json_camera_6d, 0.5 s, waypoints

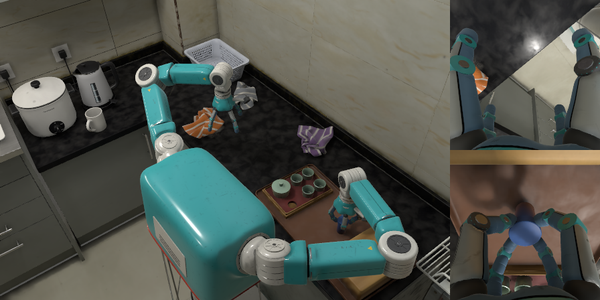R 414 247 1431, 7 72 69, -97 -13 22, 31, tips 0 -22 122, 23 0 122, 0 22 123, -22 0 122. L 1 -114 1595, 7 72 69, 59 53 -61, 126, tips 0 73 123, 73 0 123, 0 -73 123, -73 0 123. Base. Camera 1259, -7 -72 -69
{"right": {"position": [0.414, 0.247, 1.431], "rotation": [-0.250, 0.682, -0.687, -0.966, -0.128, 0.225], "gripper": 0.031, "thumb": [0.000, -0.022, 0.122], "index": [0.023, 0.000, 0.122], "middle": [0.000, 0.022, 0.123], "ring": [-0.022, 0.000, 0.122]}, "left": {"position": [0.001, -0.114, 1.595], "rotation": [0.807, -0.447, 0.386, 0.587, 0.534, -0.609], "gripper": 0.126, "thumb": [0.000, 0.073, 0.123], "index": [0.073, 0.000, 0.123], "middle": [0.000, -0.073, 0.123], "ring": [-0.073, 0.000, 0.123]}, "base": [0.000, 0.000, 0.000]}

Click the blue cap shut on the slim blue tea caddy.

{"right": {"position": [0.414, 0.248, 1.432], "rotation": [-0.250, 0.682, -0.687, -0.966, -0.128, 0.224], "gripper": 0.016, "thumb": [0.000, -0.005, 0.114], "index": [0.000, 0.000, 0.110], "middle": [-0.002, -0.003, 0.110], "ring": [0.002, 0.000, 0.110]}, "left": {"position": [0.001, -0.114, 1.596], "rotation": [0.807, -0.447, 0.386, 0.587, 0.534, -0.609], "gripper": 0.126, "thumb": [0.000, 0.073, 0.123], "index": [0.073, 0.000, 0.123], "middle": [0.000, -0.073, 0.123], "ring": [-0.073, 0.000, 0.123]}, "base": [0.000, 0.000, 0.000]}
